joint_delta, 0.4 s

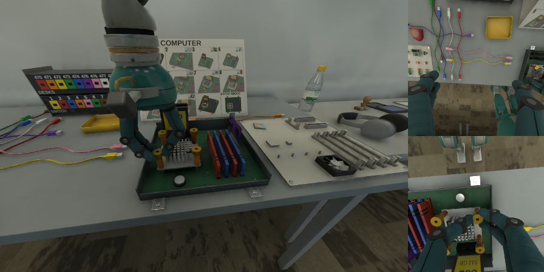R joints 97 27 -82 95 85 -80 0, 410 44 72, 1 0 -100, 3 100 0, 8, tips 0 -13 145, 12 13 146, -12 12 146. L joints 98 77 -62 80 -81 107 -62, 512 372 313, 0 1 -100, 0 -100 -1, 126, tips 0 75 145, 12 -74 147, -12 -74 147. Torso joints 467. Base. Head -8 33. Camera 196 -13 235, 83 -12 -54, -14 -99 0

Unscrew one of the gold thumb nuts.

R513498489495511507001492t500517492i500488495m500489496 L502502501502501501501500 B500500500
